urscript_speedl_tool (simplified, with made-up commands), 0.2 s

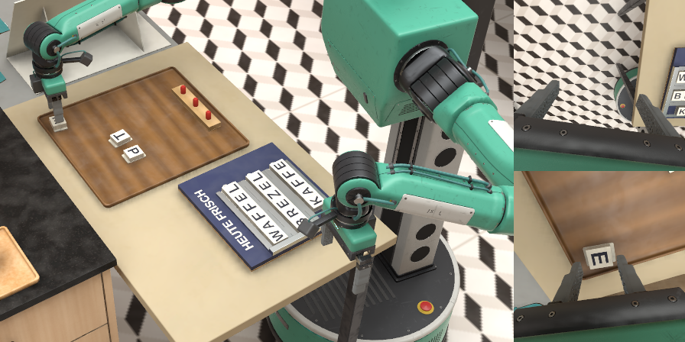R -438 1370 1612, 0 100 0, 43 0 -90, 49. L 200 1169 983, 1 100 0, -40 0 92, 110. Base. Camera 1421, 3 69 72, 100 -4 0

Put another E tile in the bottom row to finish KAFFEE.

right: speedl(in_tool([0.000, 0.003, 0.055, 0.00, 0.00, -0.02]), a=5)
right: rq_move(142)
left: speedl(in_tool([0.000, 0.000, 0.000, 0.00, 0.00, 0.00]), a=5)
left: rq_move(0)
set_base([0.000, 0.000, 0.00])
